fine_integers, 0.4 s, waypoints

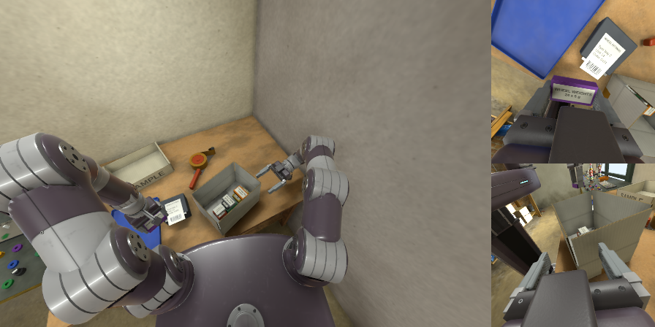R 408 -153 167, -39 88 -28, 92 40 -4, 94. L 274 316 204, -1 1 -100, 67 -74 -1, 78. Base. Camera 16 -10 868, 60 -8 -80, -13 -99 0
40809,-15274,16716,-10842,-15933,-7574,9400,27398,31605,20419,-29210,-11193,55,7772,0,0,0

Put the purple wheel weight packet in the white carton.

40809,-15290,16717,-10844,-15932,-7575,9400,32294,20802,22875,-31263,-3183,140,7616,8,-19,-2
